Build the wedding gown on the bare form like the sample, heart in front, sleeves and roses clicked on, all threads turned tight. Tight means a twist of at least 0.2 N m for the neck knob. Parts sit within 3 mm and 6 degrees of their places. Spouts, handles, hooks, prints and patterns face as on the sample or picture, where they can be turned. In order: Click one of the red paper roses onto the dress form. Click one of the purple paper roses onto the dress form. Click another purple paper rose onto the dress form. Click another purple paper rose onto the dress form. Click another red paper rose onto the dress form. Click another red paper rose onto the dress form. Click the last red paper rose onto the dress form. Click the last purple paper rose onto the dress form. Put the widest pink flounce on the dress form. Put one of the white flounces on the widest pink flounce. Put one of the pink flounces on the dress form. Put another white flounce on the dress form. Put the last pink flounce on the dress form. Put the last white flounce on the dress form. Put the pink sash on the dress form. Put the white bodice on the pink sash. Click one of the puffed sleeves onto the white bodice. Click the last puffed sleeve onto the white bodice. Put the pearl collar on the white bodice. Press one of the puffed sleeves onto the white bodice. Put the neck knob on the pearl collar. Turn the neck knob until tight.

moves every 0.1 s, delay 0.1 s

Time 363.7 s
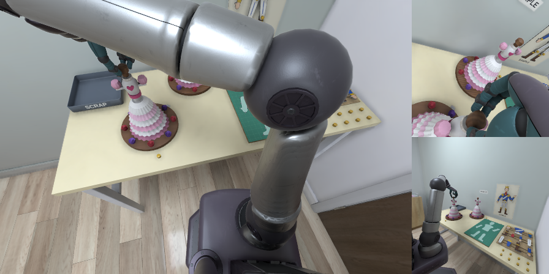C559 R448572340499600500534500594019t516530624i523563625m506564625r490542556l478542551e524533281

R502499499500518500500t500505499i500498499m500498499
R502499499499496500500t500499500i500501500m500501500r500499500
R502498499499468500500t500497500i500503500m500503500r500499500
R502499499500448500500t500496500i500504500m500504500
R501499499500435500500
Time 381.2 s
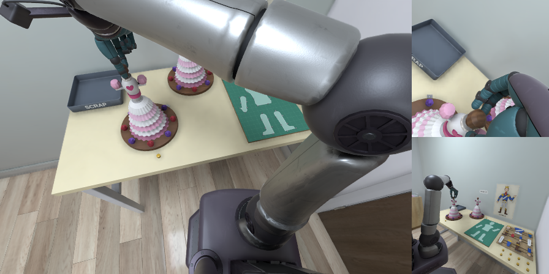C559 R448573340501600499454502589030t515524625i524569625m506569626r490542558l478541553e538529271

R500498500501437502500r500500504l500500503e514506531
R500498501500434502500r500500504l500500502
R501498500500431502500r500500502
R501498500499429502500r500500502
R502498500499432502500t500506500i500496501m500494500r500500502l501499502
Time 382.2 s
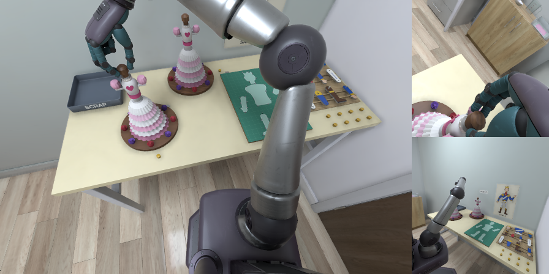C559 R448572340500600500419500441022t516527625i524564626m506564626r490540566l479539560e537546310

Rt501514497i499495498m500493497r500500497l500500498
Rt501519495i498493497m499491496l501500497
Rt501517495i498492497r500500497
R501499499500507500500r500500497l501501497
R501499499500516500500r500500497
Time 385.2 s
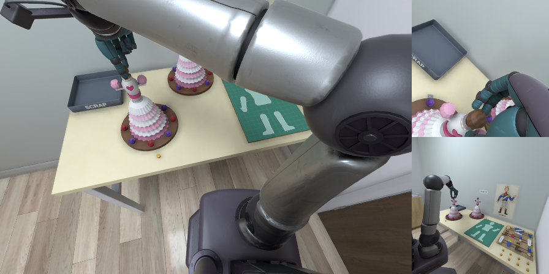C559 R448573340501600498452502588030t516524625i524569625m506569625r490542558l478541553e538529270

R500498500501437502500l500500503
R501497501501434502500r500500504l500500502
R501498501500431502500r500500502l500500502
R501497500500429502500r500500502
R501498500499432502500t500506500i500495500m500494500
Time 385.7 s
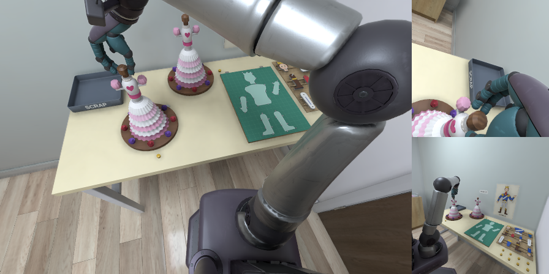C559 R448573340501600500401501514030t515524625i524569625m507570626r490540565l478540558e544533285

R501499500499441501500r500500501
R501501500499456501500t500506500i500495500m500494500
R501501499499474500500t499500500i500495500
Ri500494500m500500499
Rt500509498i499497499m500496498
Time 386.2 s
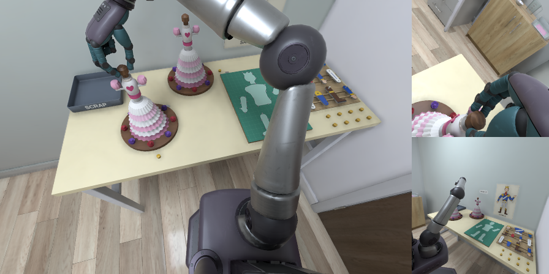C559 R448572340500600500419500441022t516528625i524564626m507564626r490540566l478540559e537547310

Rt501517495i498495498m499493497r500500497l501500498
Rt502522493i498493497m499490497
R501499499500501501500i499491497r500500497l501500497
R501499499500507501500i499491497r500500497
R501499499500517500500l500500498
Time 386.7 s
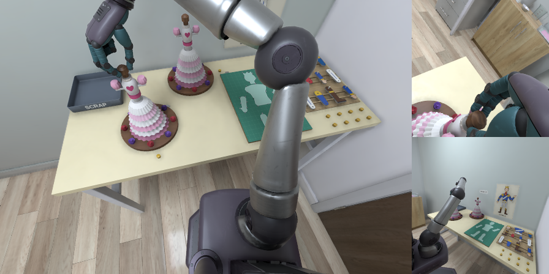C559 R448573340500600499421500439019t515530624i524563625m506563625r490540563l479540557e536547311

R501499498501535500500r500500497l500500498
R501499498501550500500
R501499499500498500500m500491496r500501497l500501498
R501499499
Rt503519494m500489495r500501498l500501498
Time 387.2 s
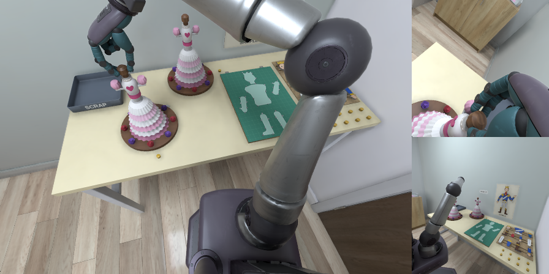C559 R448572340500600501404501471018t514530624i524563625m506564626r490540559l479540554e543540300

hold
Rt500519494r500501498l500501498
hold
R500500499500506500500t499518494m500491496r499501499
R500500499500514501500t499513496i498494498m501493497r499502499
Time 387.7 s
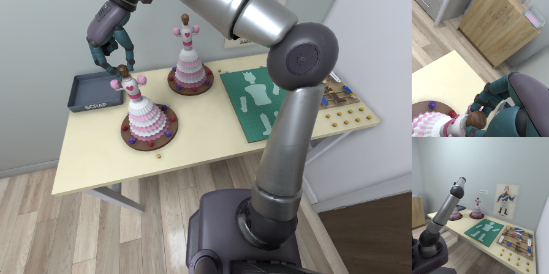C559 R448572340500600500412500452018t517530624i524563625m506563625r490542556l478542551e540544307

R500500498501530501500t499515496
R500500499501546500500t500517495i498493498m500492497r500501500
R500500499500558500500t501520494i499492498m499491497
R500500499500564500500
R501500500500564501500m500490496
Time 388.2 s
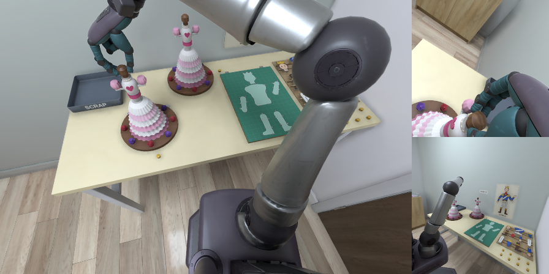C559 R448573340501600499400501507019t514529624i524562625m506563625r490543556l478542551e543533284

R501500500501562501500
R501500500501561501500
R501500499501560500500
R501500499501561500500
R501500500501563500500
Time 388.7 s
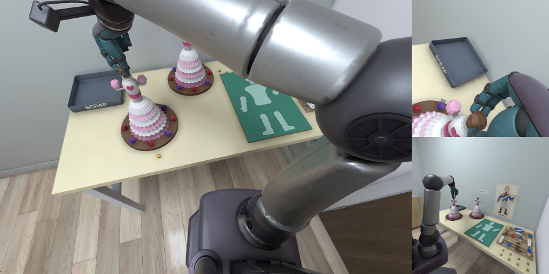C559 R448573340500600499437501578018t514530624i524562625m506564626r490543556l478542551e540529270

R501500500501565500500t504519494i498492497
R501500500501566499500
R501500500501564499500
R501500499500557499500
R501500499500542499500t502512497i499495499m500493498
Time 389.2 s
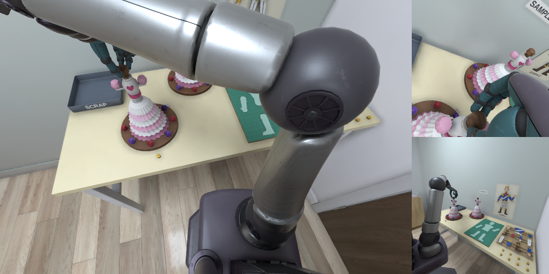C559 R448573340499600499524501597019t515530624i524563625m506564626r490543556l478542551e526533280

R501500499500517499500t500502500i500499500m500499500
R502500499500489499500t500498500i500502500m500502500e509497499
R502500499500462499500t500496500i500504500m500504500
R502500499500443499500t500496500i500505500m500505500
R501499498501433500500i500503500
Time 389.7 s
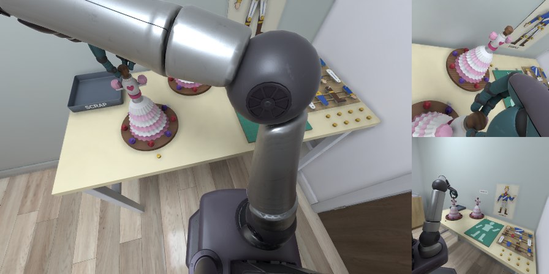C559 R448573340499600500540501592024t515527625i524565625m507566626r490543556l478542551e523535283

R501499497501431500500
R500499498501434501500i500501500r500499502l500499501
R500498499501438501500m500500499r500498506l501498505
R500498500501439501500r500499504l500498504
R501498500501439501500r500497504l501498504e514503517
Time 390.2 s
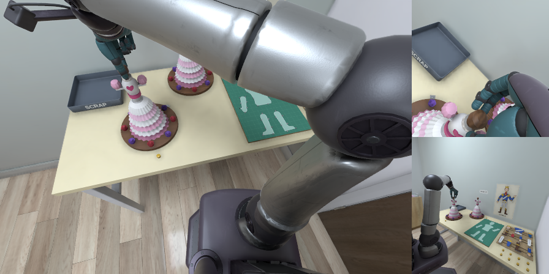C559 R448573340501600499448502586030t515524625i524568625m507570626r490542558l478541552e539529270

R501498500501436502500r500498504l501499504
R501497500500433502500l501500504
R501497500500430502500m500499500
R501498500499429501500t501503500i499499500r500501502
R501499500499434501500t501507500i499495500m500495500l500500501
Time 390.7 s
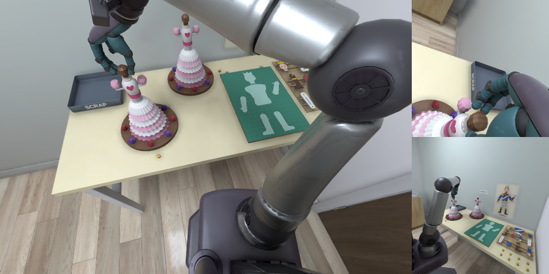C559 R448573339501600501400501509030t514524625i524569625m507570625r490539564l479539559e544533286

R501500501499443501500
R501500500499460501500t500501499i500495500m500495500
R501500499499477500500t499500499i500495500m500495500
Ri501500500m500495500
Rt499502500i500499500m499500500
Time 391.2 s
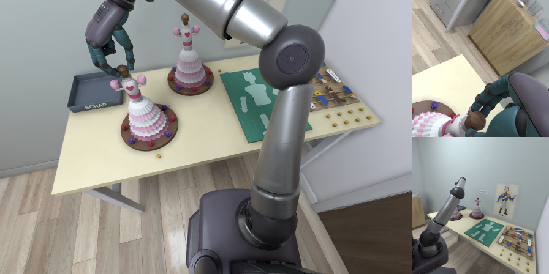C559 R448573340499600500420500440022t516526625i524564626m506563625r490540566l479539560e537547310

Rt500510498i499496499m500498499r500500499l500500499
R502500499500500500500t501515496i499493498m500495497r500500497l501500497
Rt501512497i499494498m500495498
R501499499t501513497i499493498m500494498r500500497
R501499499500502500500r500500497l501500497
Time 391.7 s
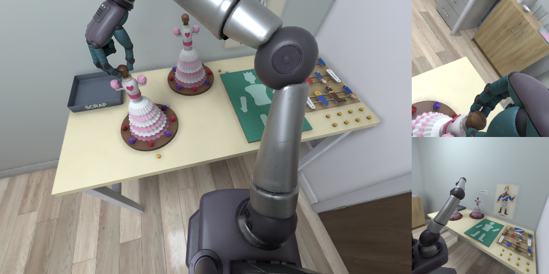C559 R448573340500600500422500438020t516528624i524562625m506563625r490540563l479539557e536547311

R501499499500509500500t501514496m500494497
R501499499500520500500r500500497
R501499499501538500500m499493497r500501497l500500498
R501499499500554500500l500500498
R501499498501565501500t501515496i499493498r500501498l500501498
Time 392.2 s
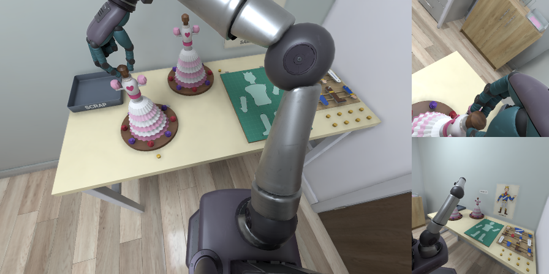C559 R448573339501600500407500463019t515528624i524562625m506563625r490540559l479539554e542540299

R501500499500569501500t502516495i499492497r499501498
R501500499501568501500t503518495i498491497m500492497l500501499
R501499499500565501500r499501499l500501499
R501499499501562501500m500491497r500501499l500501499
R501499499501560500500r500502499l500501499
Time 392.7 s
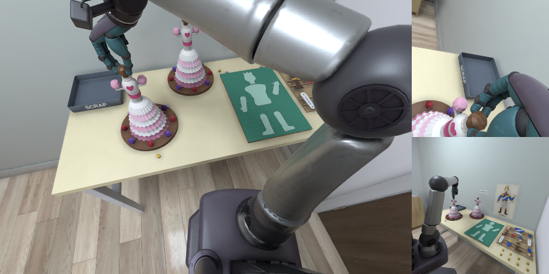C559 R448573340500600499412501548019t514529624i524562625m506563625r490542557l478541552e542530274

R501499499501560500500
R501499499501562500500
R501499499501560500500
R501499499501549500500
R501499499501537499500
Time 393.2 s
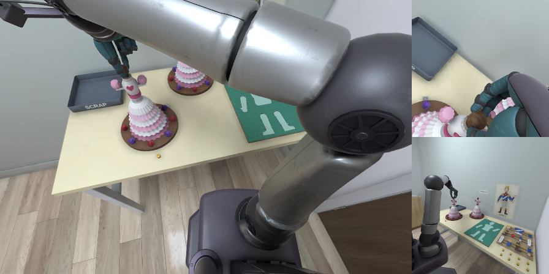C559 R448573340499600499482501598019t515529624i524563625m506563625r490543556l478542551e535530273

R501499499501528499500
R501499499500525499500
R501499498500524500500e479509518
R501499499500525500500
R501499499500530500500
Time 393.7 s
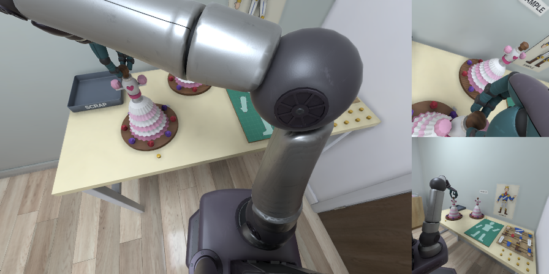C559 R448573340499600500528500596019t516529624i524563625m506563625r490543556l478542551e526533281

R501499498500529500500t501511497i499494498m500494498
R501499498500514500500t500503500i500499500m500499500
R501499498500491500500t500499500i500502500m500502500
R501499499500464500500t500497500i500504500m500503500
R501499499500444500500t500495500i500504500m500504500
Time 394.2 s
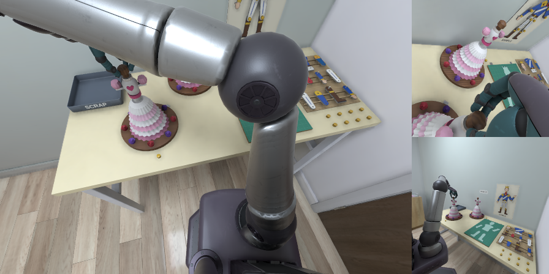C559 R448573340499600500552500586021t515528625i524564626m506564626r490543556l478542551e519536285

R501499499500434500500i500503500
R501499498501431500500t500498500i500503500m500503500r500499502l500499501
R501499498501434500500r500496504l501497503
R501498499502437501500t500501500i500501500r500499505l500499504
R501498500501439502500r500499503l500499503
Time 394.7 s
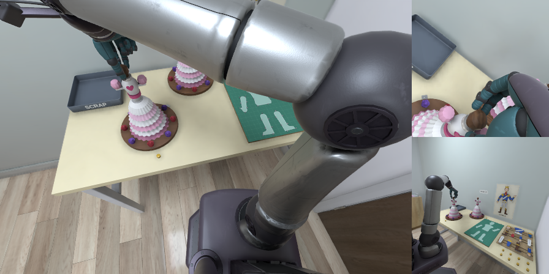C559 R448573340501600498466502594030t515524625i524569626m506569626r490542558l478540552e537530272

R501498501501439502500r500501504l500501504e515502515
R500498501501437502500
R500498501500433502500r500501503
R501498500500430502500r500500502l500500502
R501498500500429502500
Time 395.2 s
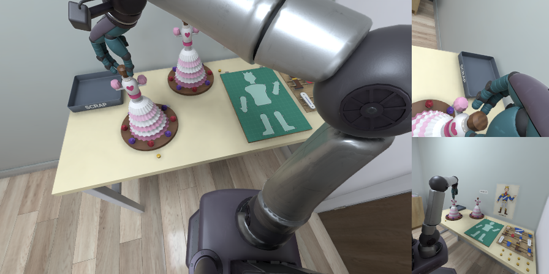C559 R448573340501600500405501531030t515524625i524569626m506569626r490542563l478540557e543531280

R502498500500434502500t500506500i500494500m500494500r500499502l501499502
R502499501499443501500
R502500500499458500500t499501500i500494500m500494500r500499501
R501501500499476500500i500494500m500494500
R501501499500489500500t499505499i500498499m500498499
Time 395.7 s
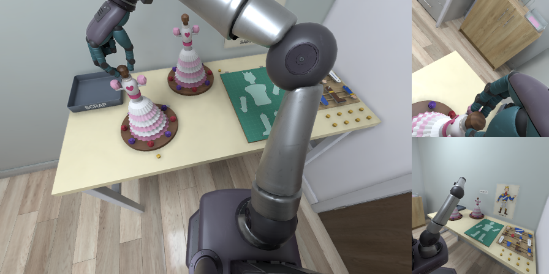C559 R448572340500600500416500446022t516527625i524564626m506564626r490541566l479539560e538545308

Rt501514497i499496498m500497498r500500498l500500498
Rt502520494i498493497m500494496r500500497
R501499499t502521493i498491497m500492496r500500497l501500497
R500499498500501500500i498490497m500491497r500500497
R500499498500508500500t502519494m500491497r500500497l501501497
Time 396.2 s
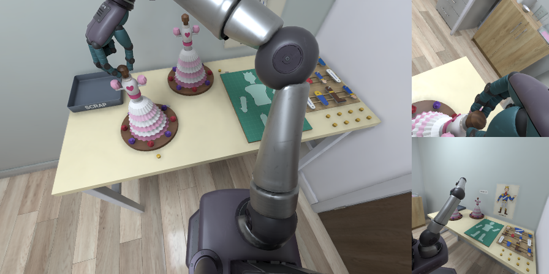C559 R448573340500600500422500438019t516529624i524563625m506563625r490540563l479539558e536547311

R501499498500518500500r500500497
R501499498500537500500r500500497l500500498
R501499498500554500500r500501497l500500498
R501499498500565500500
R501499499500569501500i499491497r500501498l500501498
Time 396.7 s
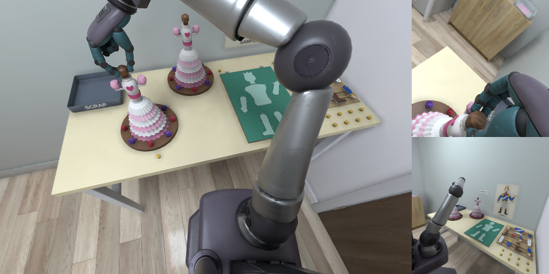C559 R448573339500600500405500469019t515529624i523563625m506562625r490540559l479540554e542540300

R501499499500568501500
R501499499501565501500
R501499499501562501500t504520494r499501499l500501499
R501499498501561500500
R501499498501561500500
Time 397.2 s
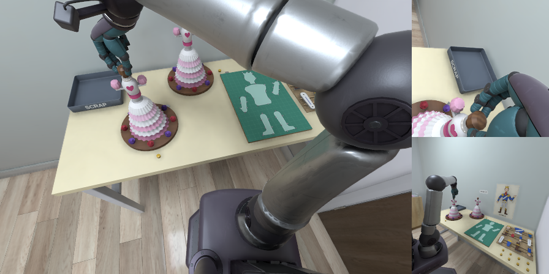C559 R448573340500600499421501561019t514529624i524562625m506563625r490541557l478541552e541530271

R501499499501562500500t505519494r500501499l500500499
R500499499501564500500
R500499499501567500500
R500499499501567500500
R500499499501561499500e448521536
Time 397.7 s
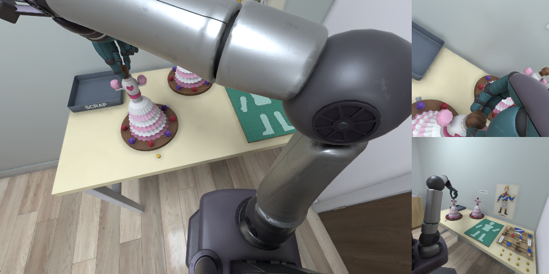C559 R448573340499600499500501600019t516530624i524563625m506563625r490543556l478542551e532531276

R500499499501547499500t502513496i499493498m500494497
R500498499501522499500t501504499i500498499m500498499
R501498499500496500500t500499500i500501500m500501500
R501498499500467500500t501497500i500504500m500503500
R501499499500447500500t501495500i500505500m500505500
